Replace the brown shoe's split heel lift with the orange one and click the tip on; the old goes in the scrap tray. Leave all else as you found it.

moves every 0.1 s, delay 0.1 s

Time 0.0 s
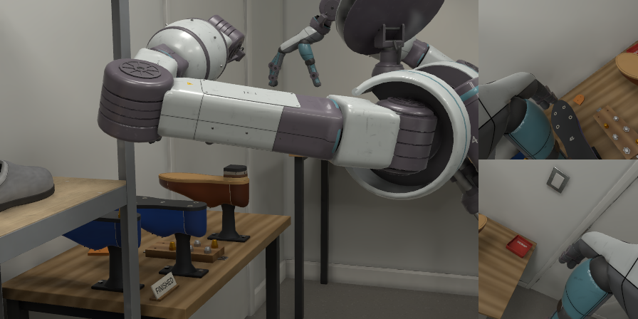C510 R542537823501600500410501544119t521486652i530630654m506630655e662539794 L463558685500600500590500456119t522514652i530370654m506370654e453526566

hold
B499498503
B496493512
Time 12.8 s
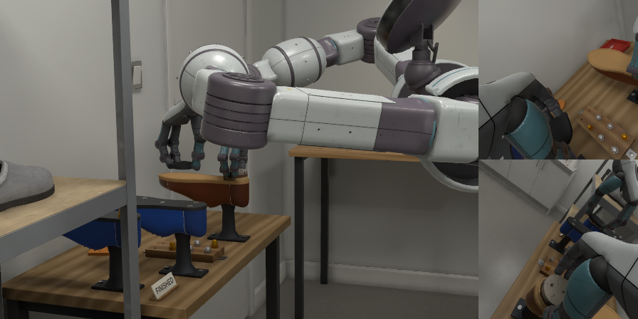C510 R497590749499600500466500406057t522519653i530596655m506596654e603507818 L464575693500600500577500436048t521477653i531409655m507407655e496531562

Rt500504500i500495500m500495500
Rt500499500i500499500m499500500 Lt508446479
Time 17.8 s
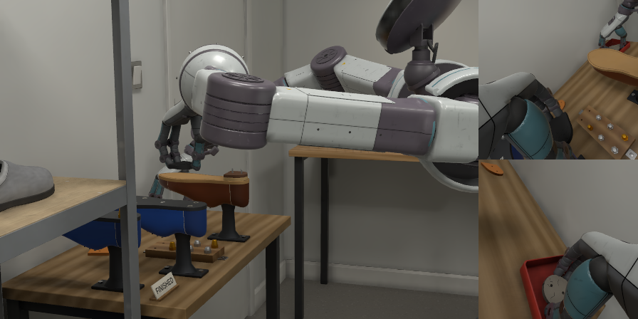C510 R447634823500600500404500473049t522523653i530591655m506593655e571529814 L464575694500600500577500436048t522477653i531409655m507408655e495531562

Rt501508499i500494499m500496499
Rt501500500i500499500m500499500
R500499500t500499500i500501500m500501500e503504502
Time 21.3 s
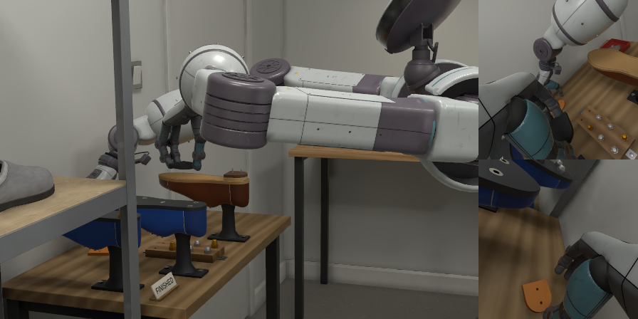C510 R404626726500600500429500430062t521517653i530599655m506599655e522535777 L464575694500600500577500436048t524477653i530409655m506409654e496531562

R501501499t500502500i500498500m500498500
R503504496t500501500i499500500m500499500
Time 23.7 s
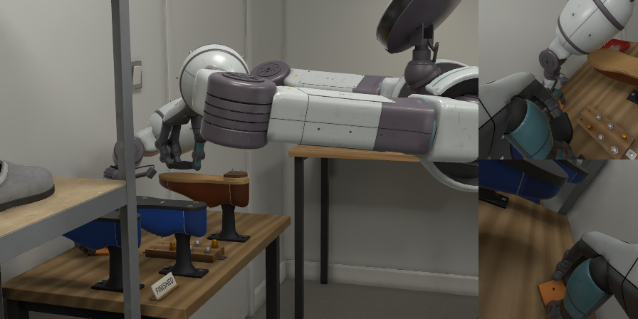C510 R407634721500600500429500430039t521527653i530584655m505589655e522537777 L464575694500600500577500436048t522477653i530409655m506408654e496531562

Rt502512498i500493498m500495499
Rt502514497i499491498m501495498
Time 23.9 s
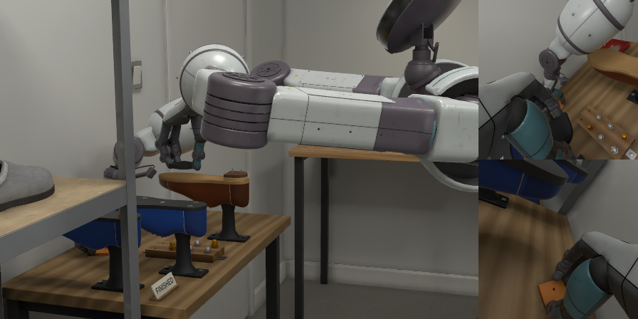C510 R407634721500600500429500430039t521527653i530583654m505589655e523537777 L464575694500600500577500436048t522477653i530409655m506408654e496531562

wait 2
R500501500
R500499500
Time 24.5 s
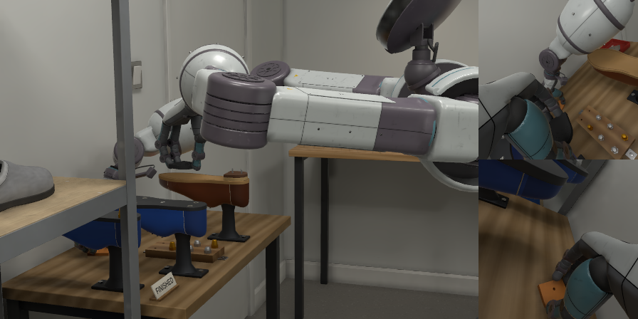C510 R407634722500600500429500430038t521528653i530583655m505590654e523537777 L464575694500600500577500436048t522477653i530409655m506408654e496531562

R503481503500505500500
R507474507500509500500e510474510
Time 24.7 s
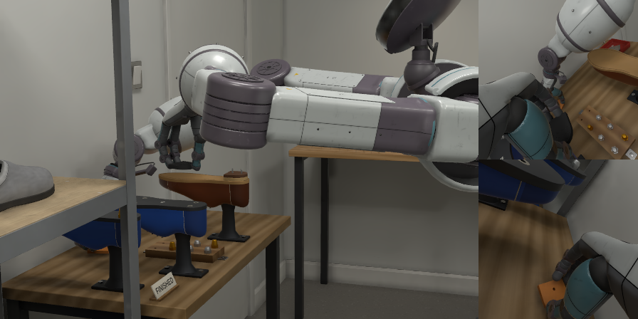C510 R408631722500600500428500431038t521528653i530583655m505590654e523536777 L464575694500600500577500436048t522477653i530409655m506408654e496531562

R513467511500514500500e518464514
R519462515500517500500e526461520
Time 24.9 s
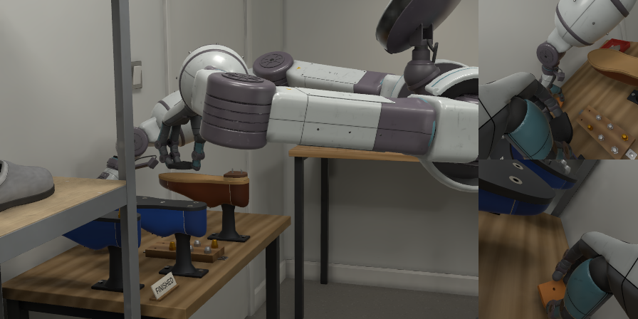C510 R409626723500600500423500436038t521528653i530583655m505590654e525531779 L464575694500600500577500436048t522477653i530409655m506408654e496531562

R523458517500519500500e530461522
R526458517499520500500e533463522
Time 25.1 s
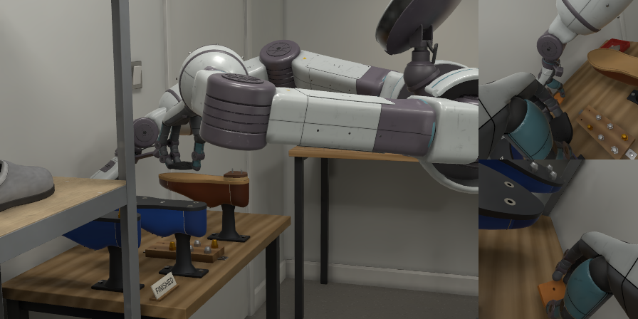C510 R413618727500600500415500447038t521528653i530583655m505590654e530523783 L464575694500600500577500436048t522477653i530409655m506408654e495531562

R529460517499520500500e533463519
R530461517500520500500e533460514
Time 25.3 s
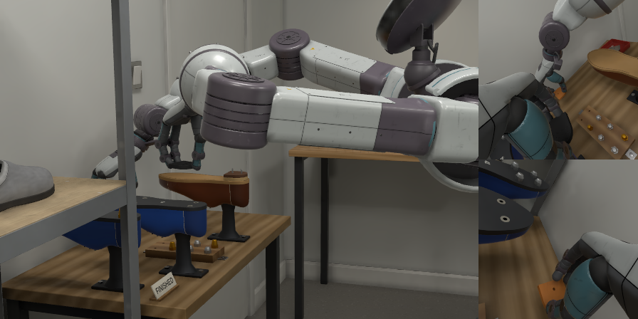C510 R419610730499600500409499459038t521528653i530583655m505590654e536516787 L464575694500600500577500436048t522477653i530409655m506408654e496531562

R530460517500520500500e533455508
R532463517500520499500e533458506
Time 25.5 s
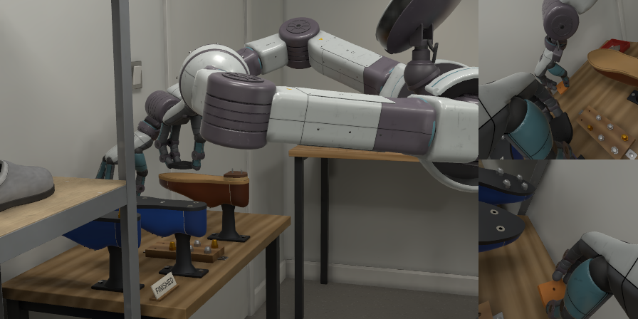C510 R425602734499600500404499472038t521528653i530583655m505590654e543508791 L464575694500600500577500436048t522477653i530409655m506408654e496531562

R534463517500521499500e534464507
R535464516500521499500e535470508
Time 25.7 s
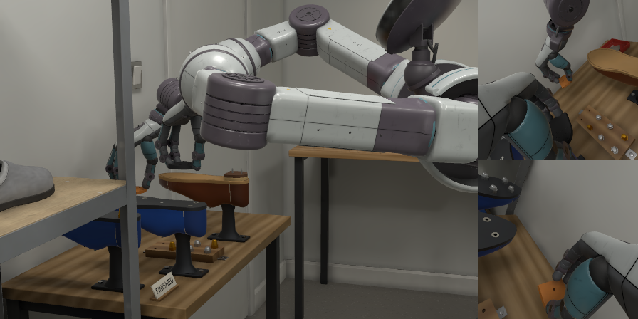C510 R431595737499600500401499486038t521528653i530583655m505590654e550499792 L464575693500600500577500436048t522477653i530409655m506408654e496531562

R536466515500521499500e535474508
R537467515500520499500e535476507
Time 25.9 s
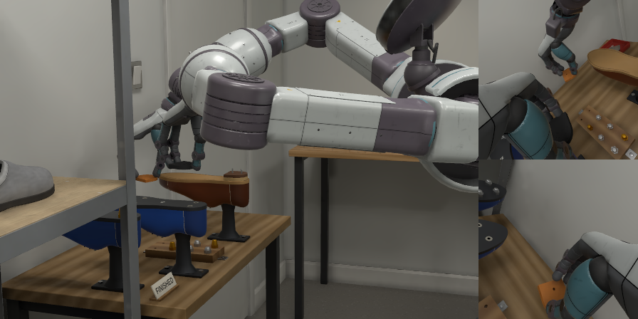C510 R438588741499600500400499500038t521528653i530583655m505590654e557493794 L464575694500600500577500436048t522477653i530409655m506408654e496531562

R539468514500520498500
R540469513500521498500
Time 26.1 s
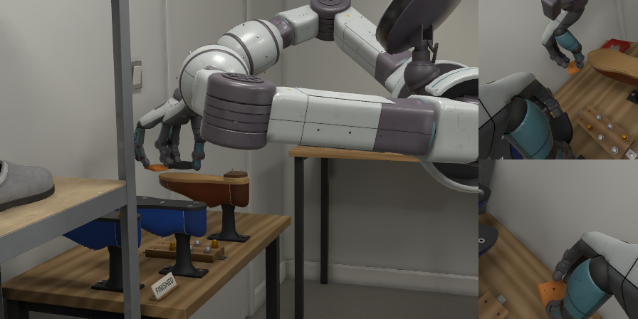C510 R446581744498600500401498514038t521528653i530583655m505590654e565488796 L464575694500600500577500436048t522477653i530409655m506408654e496531562

R542471512500521498500
R542472512500521499500
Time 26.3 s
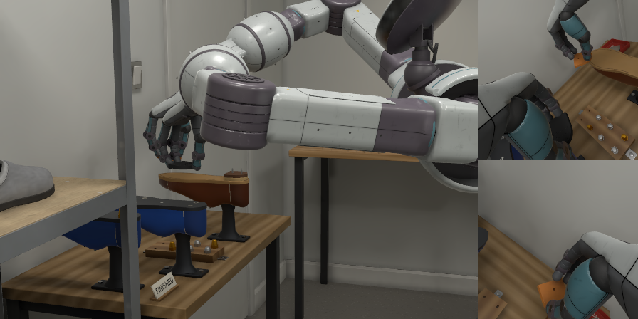C510 R454575746499600500404499528038t521528653i530583655m505590654e572485797 L464575694500600500577500436048t522477653i530409655m506408654e496531562

R544474512500521499500
R545476510500520498500
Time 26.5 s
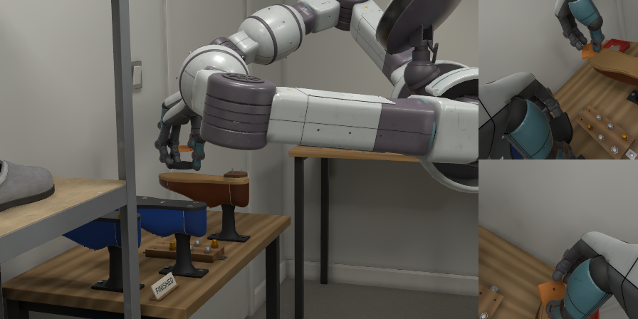C510 R462569749498600499409499542038t521528653i530583655m505590654e579482799 L464575694500600500577500436048t522477653i530409655m506408654e496531562

R548480509500520498500
R549484507500521498500
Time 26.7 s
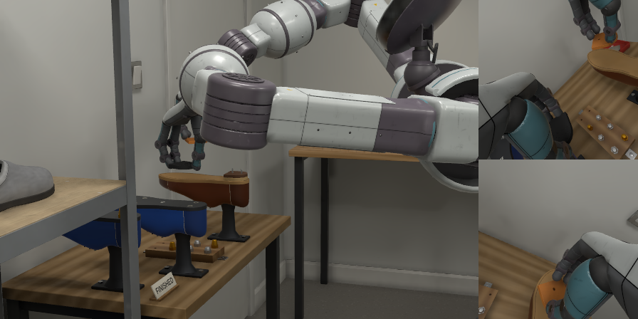C510 R469566751498600499414499551038t521528653i530583655m505590654e586479800 L464575694500600500577500436048t522477653i530409655m506408654e495531562

R551490506500521498500
R551496504500521498500
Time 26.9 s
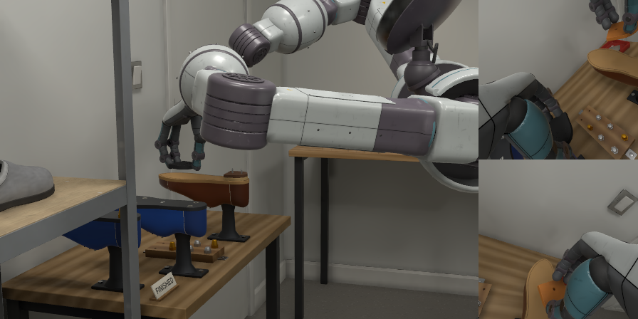C510 R481562752498600499424499565038t521528653i530583655m505590654e593478801 L464575694500600500577500436048t522477653i530409655m506408654e496531562

R549509503500520498500
R544520501500520497500
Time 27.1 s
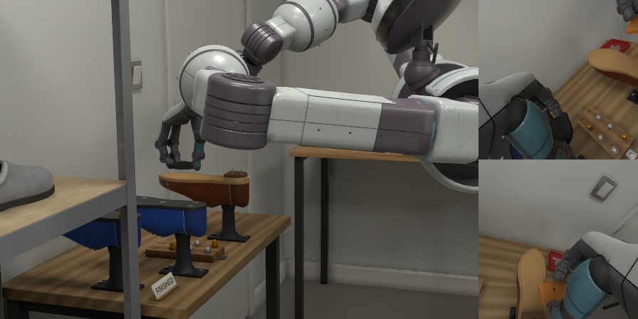C510 R491561753498600499434499575038t521528653i530583655m505590654e599477801 L464575694500600500577500436048t522477653i530409655m506408654e496531562

R532530500500519497500
R520533499501516498500
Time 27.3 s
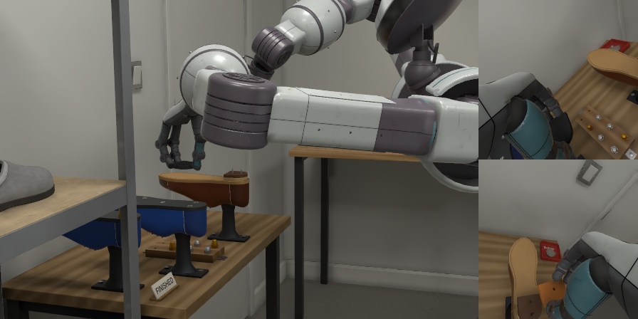C510 R500566754498600499445500583038t521528653i530583655m505590654e601476802 L464575694500600500577500436048t522477653i530409655m506408654e496531562

R509530499501512498500
R503522500500508498500
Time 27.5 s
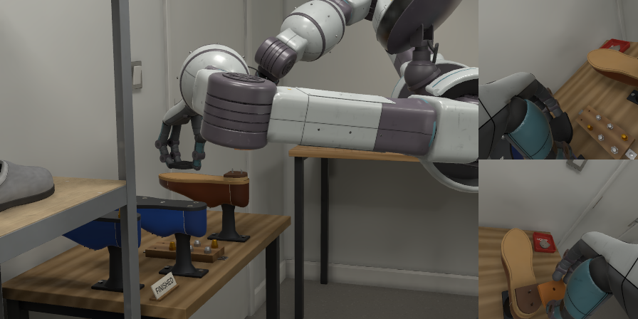C510 R503573753498600500454499589038t521528653i530583655m505590654e599475800 L464575694500600500577500436048t522477653i530409655m506408654e496531562

R501511500
hold
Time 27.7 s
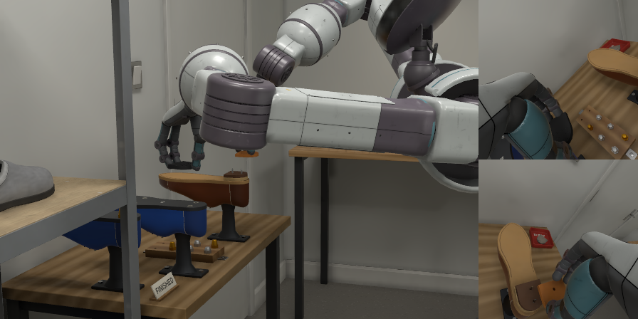C510 R503576753499600500458500591038t521528653i530583655m505590654e595475799 L464575694500600500577500436048t522477653i530409655m506408654e495531562

R501500500
hold
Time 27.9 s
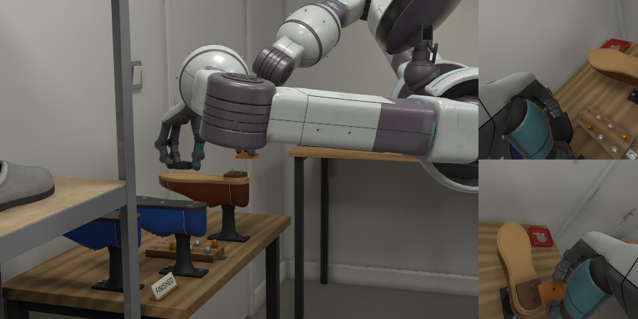C510 R504577754500600500458500591038t521528653i530583655m505590654e594475799 L464575694500600500577500436048t522477653i530409655m506408654e495531562

hold
hold
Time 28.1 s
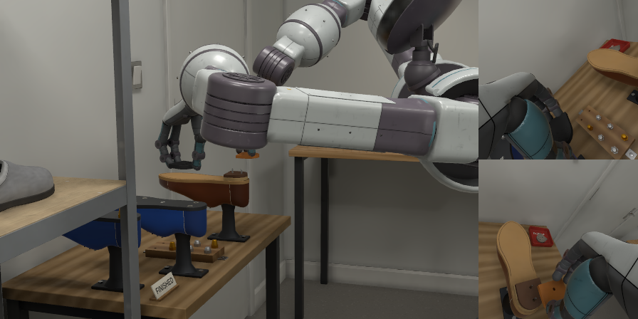C510 R504577754500600500458500591038t521528653i530583655m505590654e594475799 L464575694500600500577500436048t522477653i530409655m506408654e496531562

R492503498
R485505495
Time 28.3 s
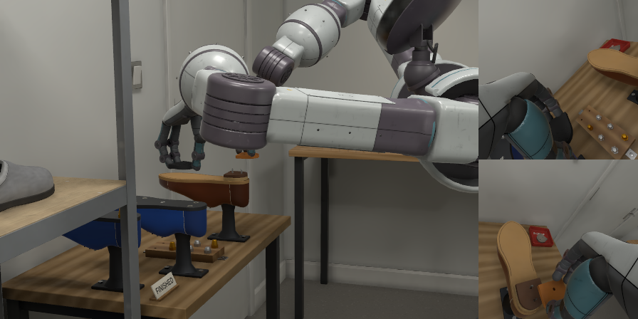C510 R504577753500600500458500591038t521528653i530583655m505590654e594475799 L464575694500600500577500436048t522477653i530409655m506408654e495531562

R480508493
R481509493
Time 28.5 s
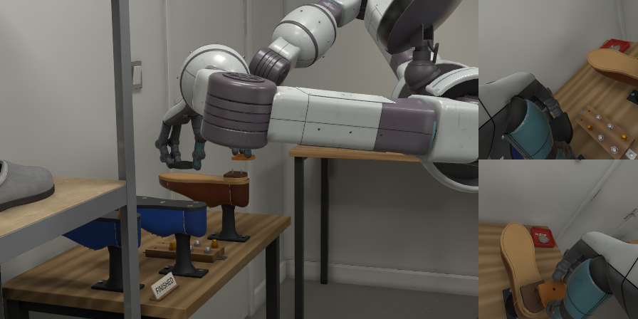C510 R500578752500600500458500591038t521528653i530583655m505590654e591474797 L464574694500600500577500436048t522477653i530409655m506408654e496531562

R486511495
R492510498t501509498i499494498m501496499
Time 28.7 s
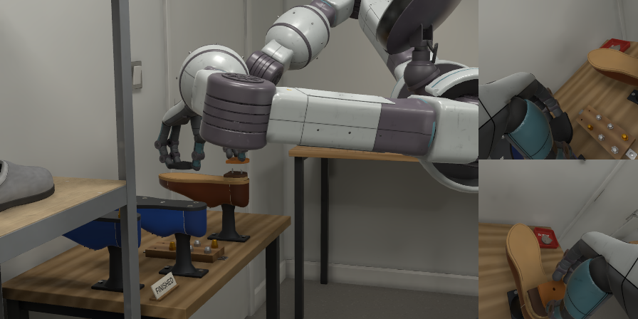C510 R496580751500600500458500591038t521528653i530583655m505590654e586473795 L464575694500600500577500436048t522477653i530409655m506408654e495531562

R498507500
R500502500
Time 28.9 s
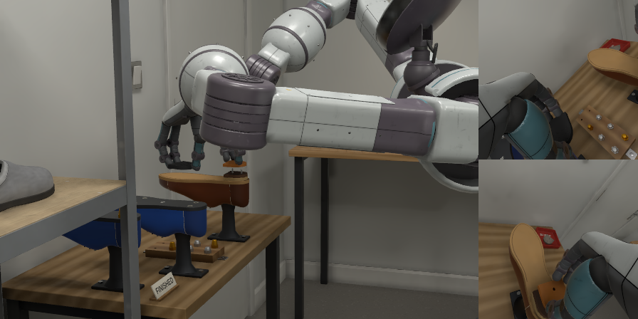C510 R495582751500600500458500591038t521528653i530583654m505590654e583473794 L464575694500600500577500436048t522477653i530409655m506408654e495531562

hold
hold
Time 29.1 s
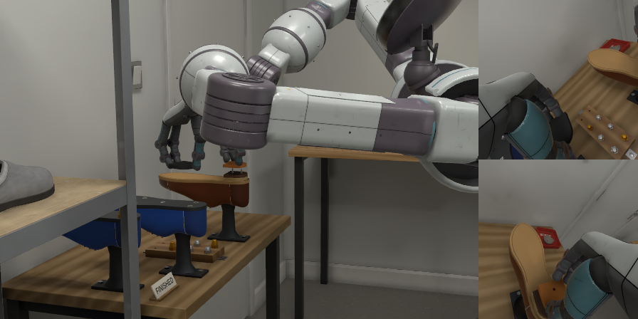C510 R495582751500600500458500591039t521527653i530583654m505589654e582474794 L464575694500600500577500436048t522477653i530409655m506408654e495531562

hold
R500500500500499500500
R500501500
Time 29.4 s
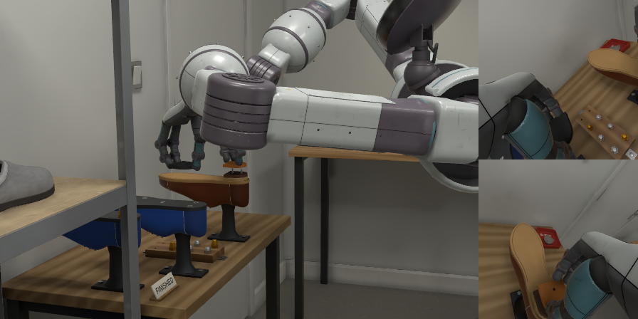C510 R495582750500600500458500591039t521527653i530583654m505589654e582474794 L464575694500600500577500436048t522477653i530409655m506408654e495531562

R500502500
R500504500
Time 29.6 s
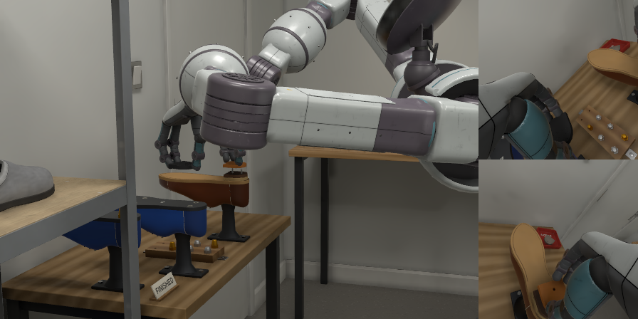C510 R495583750500600500458500591039t521527653i530583654m505589654e582474794 L464575694500600500577500436048t522477653i530409655m506408654e495531562

R500505500
R500506500
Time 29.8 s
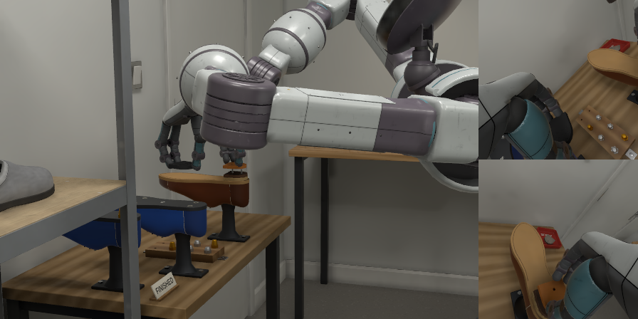C510 R495583750500600500458500591039t521527653i530583654m505589654e582474794 L464575694500600500577500436048t522477653i530409655m506408654e496531562

R500506500
R500505500
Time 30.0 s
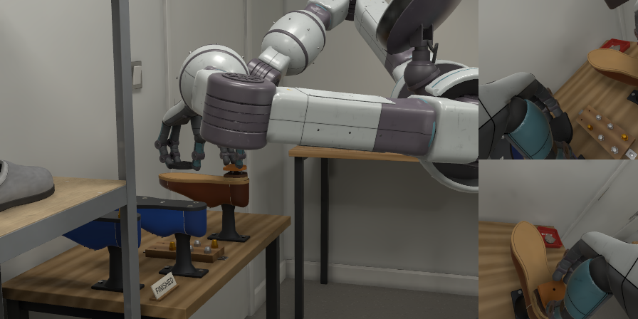C510 R495585751500600500458500591039t520527653i530583654m505590654e581474794 L464575694500600500577500436048t522477653i530409655m506408654e495531562

R500505500
R500504500 Lt504446479m501521493
